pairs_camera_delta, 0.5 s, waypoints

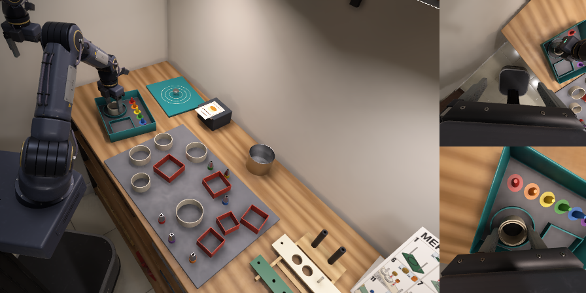R -477 -183 1316, -11 67 73, 85 45 -28, 59. L -684 -331 1064, -12 67 73, 99 16 1, 110. Base. Camera 1791, 12 -67 -73

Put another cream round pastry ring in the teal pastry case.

R: position x=+1 y=-5 z=-5 rotation rx=-0.1 ry=+0.0 rz=-0.1 grip=+22 | L: position x=+0 y=+0 z=+0 | base forward=+0 left=+0 turn_left=+0.0
